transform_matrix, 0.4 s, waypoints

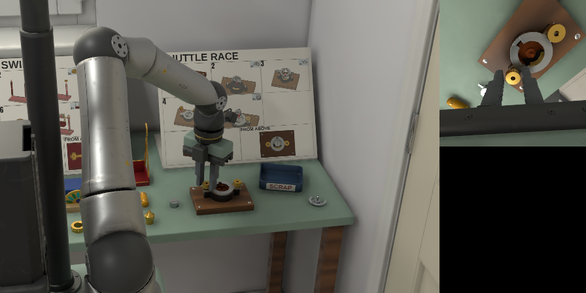R 289 453 59, -1 -1 -100, 71 -70 0, 25. Camera -40 -990 995, 21 85 -49, 98 -22 4
matrix: 0.701 0.713 -0.007 0.289 0.713 -0.701 -0.007 0.453 -0.009 0.000 -1.000 0.059; gripper: 0.025

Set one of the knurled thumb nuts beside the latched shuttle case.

matrix: 0.644 0.765 -0.006 0.289 0.765 -0.644 -0.008 0.453 -0.009 0.001 -1.000 0.059; gripper: 0.000
